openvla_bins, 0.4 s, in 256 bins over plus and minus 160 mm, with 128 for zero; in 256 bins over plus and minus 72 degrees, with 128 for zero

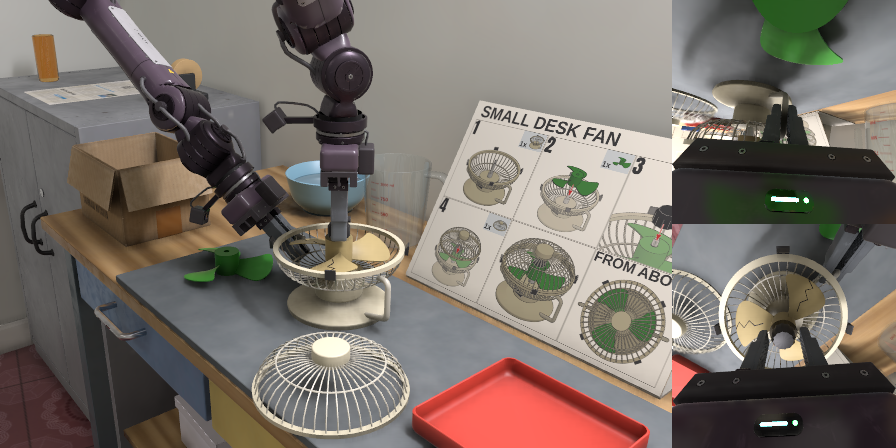R 5 1 949, -1 93 37, 3 -37 93, 40. L -57 41 1049, 67 74 4, 32 -33 89, 8. Base. Camera 483, 0 -93 -36

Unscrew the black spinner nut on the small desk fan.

127 128 128 128 159 140 92 128 128 128 128 128 128 0 128 128 128
